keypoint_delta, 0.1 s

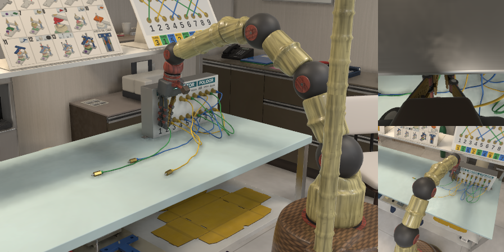R -88 579 1861, -14 98 13, 68 0 73, 13. Base. Camera 1467, 0 30 95, 100 0 0

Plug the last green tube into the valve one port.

R502498498492501494506501509
